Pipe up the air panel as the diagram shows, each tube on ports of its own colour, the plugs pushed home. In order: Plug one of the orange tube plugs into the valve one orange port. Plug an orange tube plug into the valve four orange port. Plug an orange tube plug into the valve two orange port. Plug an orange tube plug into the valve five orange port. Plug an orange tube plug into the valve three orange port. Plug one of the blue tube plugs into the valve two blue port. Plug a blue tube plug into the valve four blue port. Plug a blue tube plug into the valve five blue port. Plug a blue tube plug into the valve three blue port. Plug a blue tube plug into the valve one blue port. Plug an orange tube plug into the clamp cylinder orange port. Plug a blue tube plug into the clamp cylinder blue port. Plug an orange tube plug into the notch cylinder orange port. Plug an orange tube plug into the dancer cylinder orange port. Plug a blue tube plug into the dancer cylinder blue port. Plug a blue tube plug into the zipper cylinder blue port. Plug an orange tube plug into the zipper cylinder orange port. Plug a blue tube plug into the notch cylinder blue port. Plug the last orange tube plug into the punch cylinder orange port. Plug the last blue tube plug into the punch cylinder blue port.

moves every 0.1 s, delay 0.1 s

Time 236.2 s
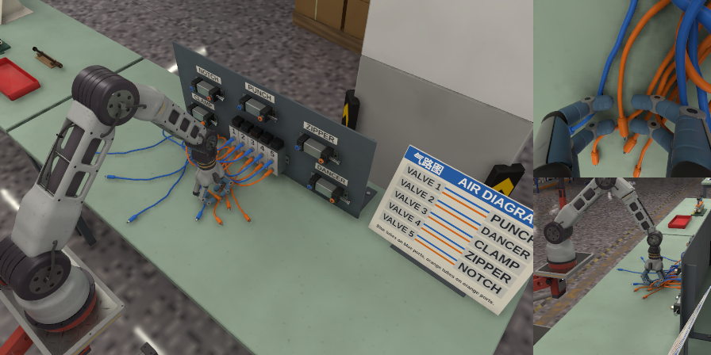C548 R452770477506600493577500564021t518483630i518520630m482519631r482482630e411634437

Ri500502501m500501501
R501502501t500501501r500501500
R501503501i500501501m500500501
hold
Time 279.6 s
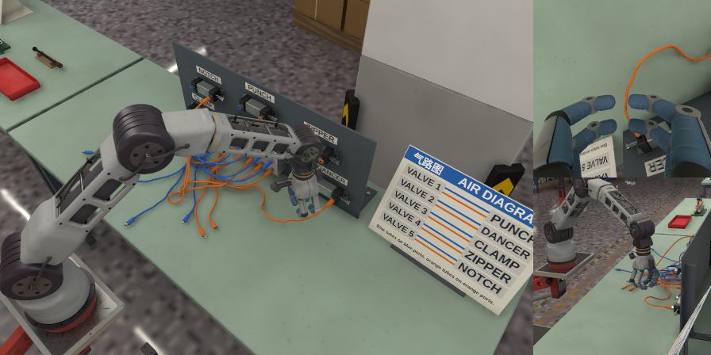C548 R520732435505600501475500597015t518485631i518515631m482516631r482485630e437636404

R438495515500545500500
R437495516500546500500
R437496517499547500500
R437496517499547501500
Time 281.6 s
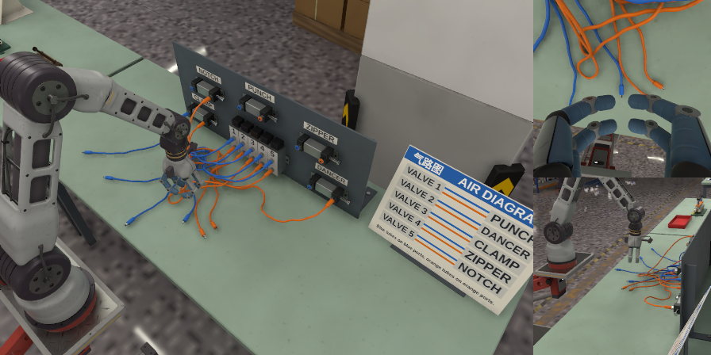C548 R433741458498600492591498458015t518485631i518515631m482516631r482485630e392610413

R499546501501502489500
R499552501501501490500
R499548500501500494500
R499536500501500497500
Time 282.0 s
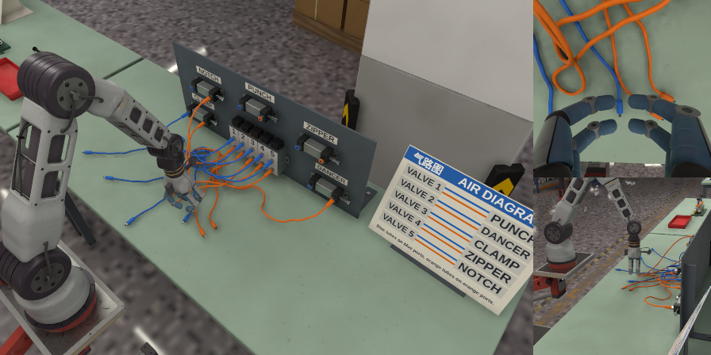C548 R433761459511599494589487457015t518485631i518515631m482516631r482485630e396616422

R499522500
R500511500
R500505500
R498501501500502500500
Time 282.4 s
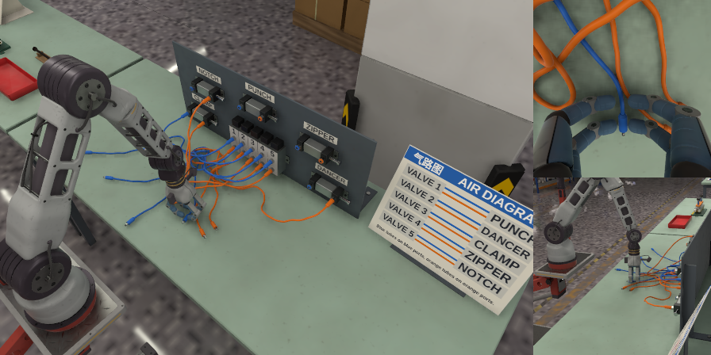C548 R433769459512599494589486456015t518485631i518515631m482516631r482485630e401622430

R496501501500504501500
R495502502500505503500
R494502502500506504500
R493502502500507506500
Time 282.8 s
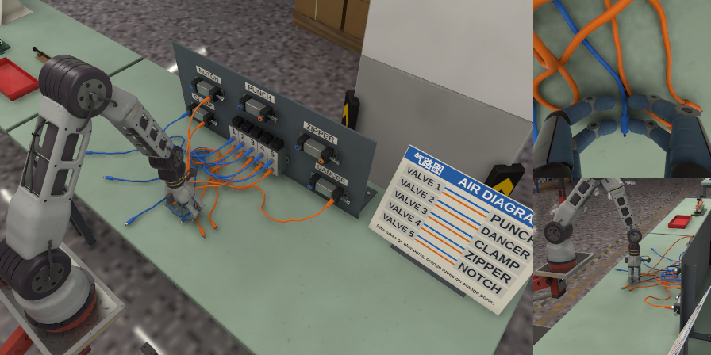C548 R431770460509599494586489451015t518485631i518515631m482516631r482485630e401623430

R492501501500507508500
R494501500500506509500
R495502500500504507500
R498504500500502504500
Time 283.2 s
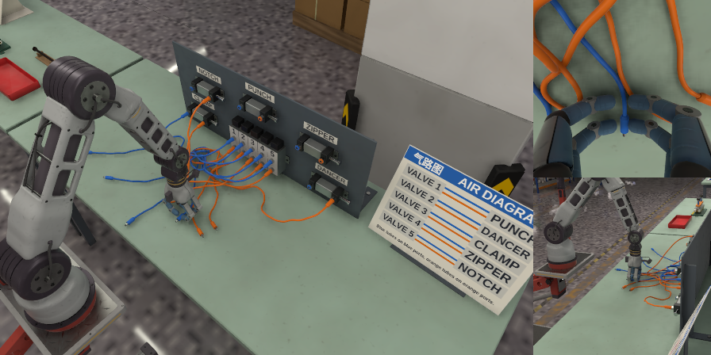C548 R429770460498600493582498443015t518485631i518515630m482516631r482485630e403623430

R500506499
hold
R500504499i500501504
Ri500502505
hold
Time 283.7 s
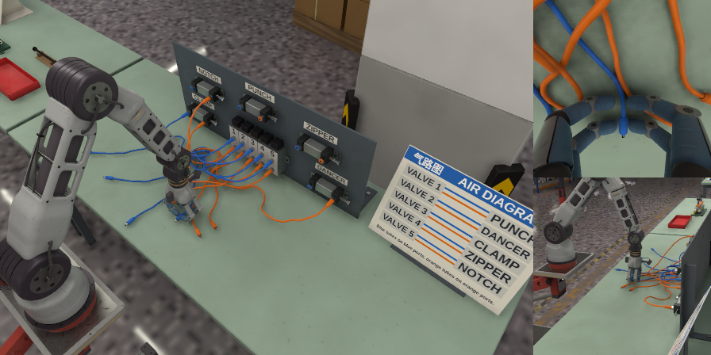C548 R429771460496600494581499442013t518485631i518514628m482516631r482485630e404624430

Ri500503506
Ri500503506
Rt500502500i500504505m500498500r500502500
Rt500505500i500503503m500495500r500505500
R499503500t500502499i500499501m500496498r500503499
Rt500501500i500501503m500499500r500501500
Rt500502500i500498503m500499500
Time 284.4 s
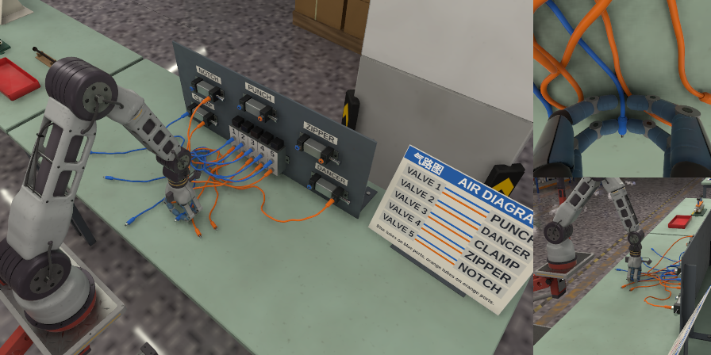C548 R428770460496600494581499442010t518488630i518514628m482512630r482488630e404624430

R500503499t500504500i500502502m500500501
Rt500504500i500503502
Rt500504500
Rt500504500i500503503
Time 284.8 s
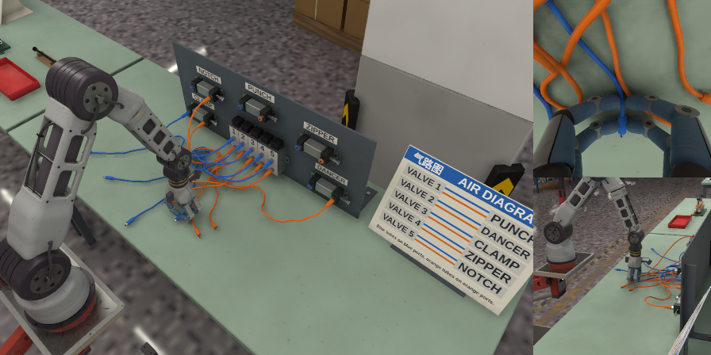C548 R429771460496600494581500442006t518491630i518513628m482512631r482487630e404624430

Ri500503503
Rt500504500
Rt500504500
Rt500504500
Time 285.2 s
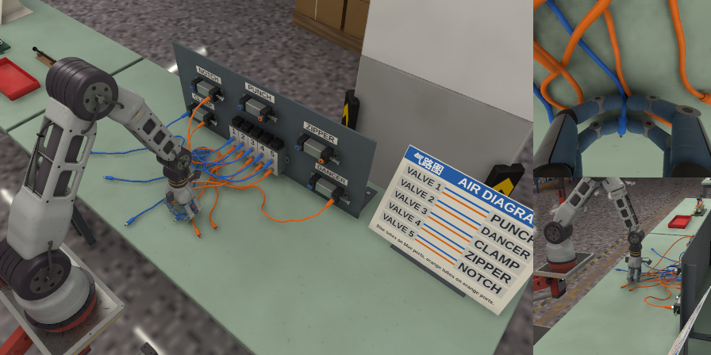C548 R428771460496600494582500442004t518494631i518514628m482513631r482487630e404624430

Rt500504499i500503503
Rt500501498i500500502m500496498r500503499
R500502499t500503497i500497501m500493497r500506498
R500500499
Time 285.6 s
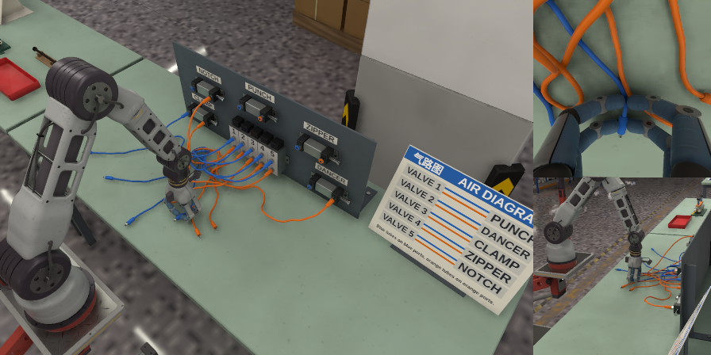C548 R428771460496600494582500442002t518496631i518514628m482512631r482488630e404624430

R499493500499501501500t500504497i500497500m500492496r500507497
R499486500500502501500t500504497i500496499r500507496
R498477501500505500500t500505497i500495498m500491495r500508495
R496471503500508500500m500490495r500509495
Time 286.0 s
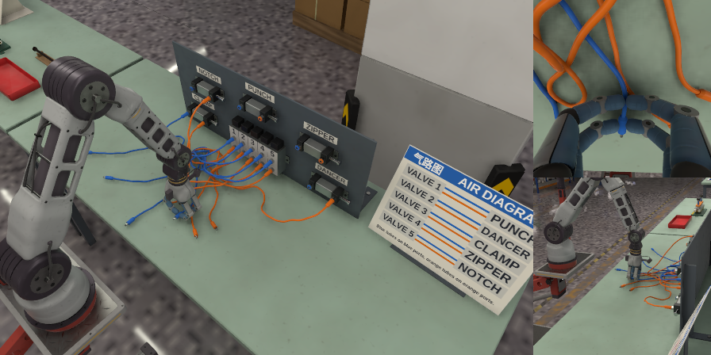C548 R428767460495600494581500441000t518496631i518513629m482512631r482488631e402622428

R494469505500510500500t500506496i500494498m500489494r500510495
R493472505500511501500t500506495i500493496m500488493r500511494
R494481504499508501500t500507495i500492496m500487493
R497490502499504500500i500491495m500486492r500512492
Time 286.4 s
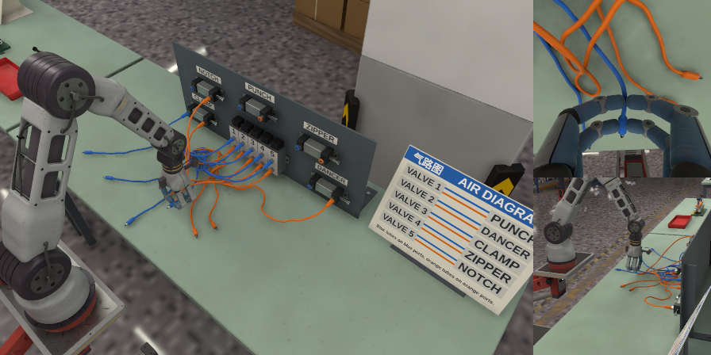C548 R426755462494600495572500430000t518497631i518513629m482512631r482488631e396615422

R499496501t500508494i500490495r500513492
Rm500485491r500514491
Rt500509493i500489494m500484490r500515491
hold
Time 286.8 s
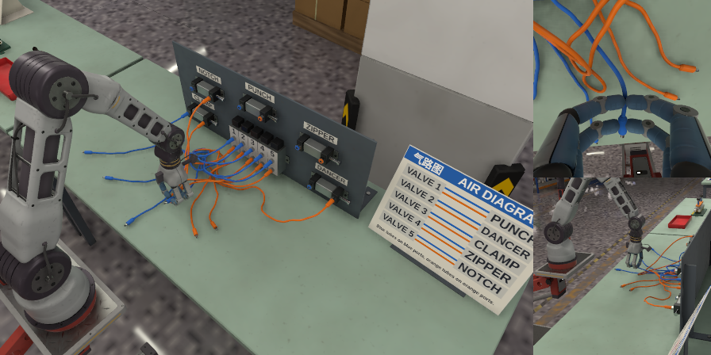C548 R425752462494600494569500428000t518497631i518512629m482512631r482489631e394614420

hold
R499503501501501500500
R498508502501502500500
R497518503500505500500
R496527505500507500500
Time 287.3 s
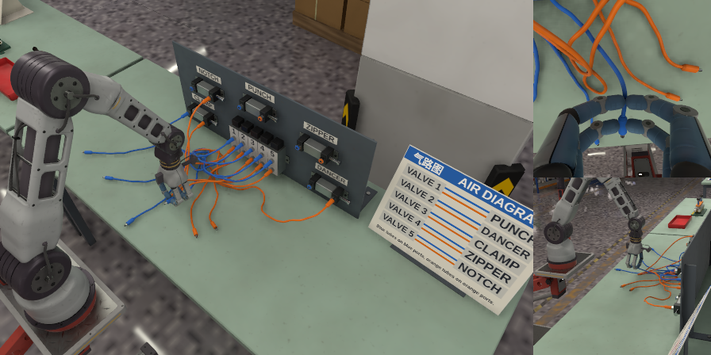C548 R424755463494600495567500426000t518497631i518512629m482512631r482489631e396616423

R496530504500506500500
R497528502500504500500
R499522501
R500515501
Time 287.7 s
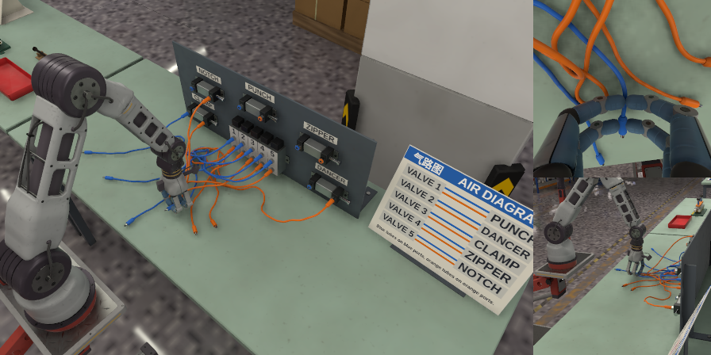C548 R423766464493600495561500421000t518497631i518513629m482512631r482489631e399621429

R500508500
R500504500m500484491
Rt500504496i500492496m500489493r500510494
R500501500t500494499i500499500m500498498r500501498
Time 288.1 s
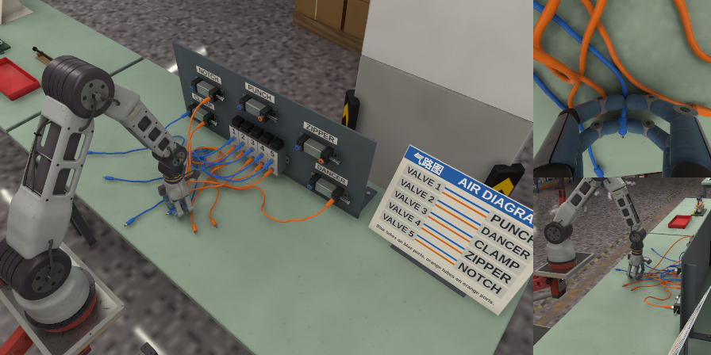C548 R423770464493600495561500421000t518497631i518512629m482512631r482489630e401624432

Rt500487500i500504501m500504499r500495500
Rt500487501i500506502m500505500r500494500
Rt500488501m500506500r500494501
Rt500492500i500503501m500503500r500497500
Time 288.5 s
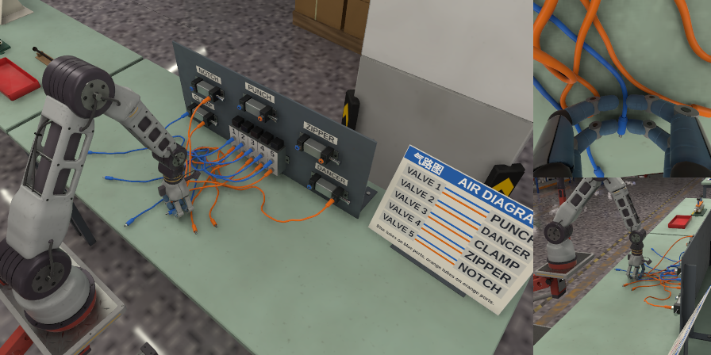C548 R423771464493600495561500421012t518486630i518514630m482514630r482485630e401624432

Rm500501500
hold
Rt500499501
R500501500t500501501
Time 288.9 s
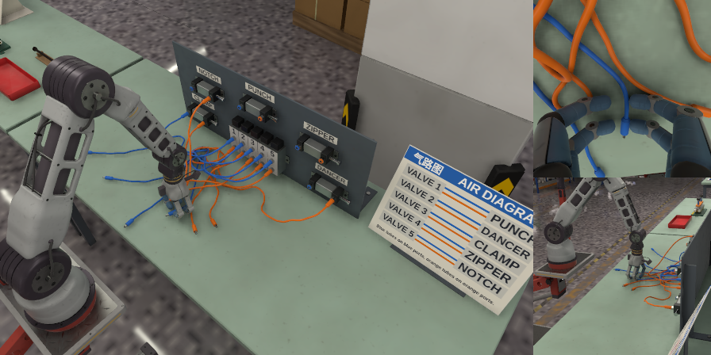C548 R423771464493600495561500421022t518479630i518517631m482517630r482483630e401624432

hold
R500502500t500502500
R500502500t501502500
R500502500t500501500i500499500m500499500r500501500
